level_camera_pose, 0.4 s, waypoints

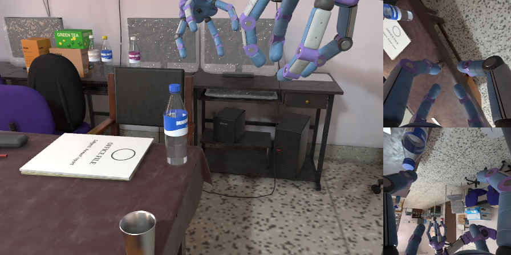R 48 151 1032, 21 72 -66, 85 -47 -24, 160, tips 0 -90 179, 89 0 179, 0 90 179, -90 0 179. L 139 110 517, -23 94 24, 97 23 5, 55, tips 0 41 178, 33 0 177, 0 -33 177, -33 0 177. Camera 1307, 0 39 92, 100 1 0
R512538508521572434585453476160t500500500i500500500m500500500r500500500 L535528379477594524597523505055t500500500i500500500m500500500r500500500

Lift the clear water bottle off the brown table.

R504548508518552417596471503160m500500501r500500501 L535527379481595524596523485059t500499501i507500502m500493502r493500502
